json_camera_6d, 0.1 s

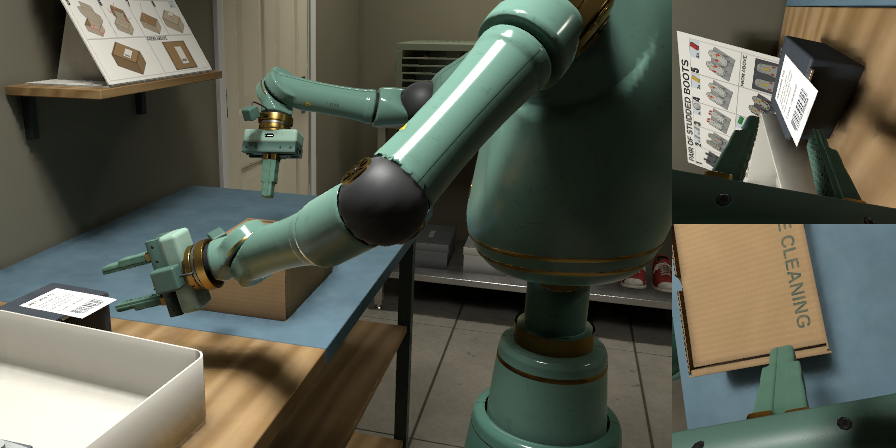R -133 -64 1411, -9 98 -17, -96 -4 28, 0. L -308 89 1029, -94 24 26, 28 95 16, 46. Base. Camera 487, 1 -96 -28
{"right": {"position": [-0.133, -0.064, 1.411], "rotation": [-0.268, -0.190, -0.944, -0.959, -0.042, 0.281], "gripper": 0.000}, "left": {"position": [-0.308, 0.089, 1.029], "rotation": [0.208, -0.223, 0.952, 0.283, 0.946, 0.160], "gripper": 0.046}, "base": [0.000, 0.000, 0.000]}

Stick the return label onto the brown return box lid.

{"right": {"position": [-0.134, -0.063, 1.411], "rotation": [-0.269, -0.190, -0.944, -0.959, -0.040, 0.281], "gripper": 0.000}, "left": {"position": [-0.330, 0.105, 1.038], "rotation": [0.209, -0.223, 0.952, 0.285, 0.945, 0.159], "gripper": 0.046}, "base": [0.000, 0.000, 0.000]}
